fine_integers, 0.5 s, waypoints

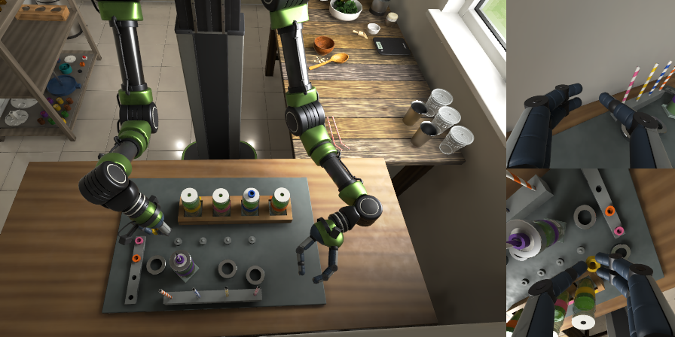R 620 -136 1010, 1 0 -100, -43 -90 0, 12, tips 0 -13 144, 12 15 146, -12 15 146. L 753 282 1022, 85 -49 -21, -50 -87 0, 24, tips 0 21 146, 12 -20 147, -12 -20 147. Base. Camera 890 77 1808, -50 7 -86, 4 100 6
62023,-13567,100966,-30642,6866,-126,1151,0,-1331,14437,1151,1521,14610,-1151,1538,14595,75257,28219,102167,21485,-5701,17305,2406,0,2108,14573,1152,-2025,14683,-1151,-1989,14669,0,0,0

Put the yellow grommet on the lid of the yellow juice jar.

52924,-6544,104320,-30646,6858,2,0,0,-174,13975,1151,682,14267,-1152,641,14260,75238,28214,102177,21492,-5698,17299,2382,0,2101,14577,1151,-1968,14720,-1151,-1978,14674,18,13,2
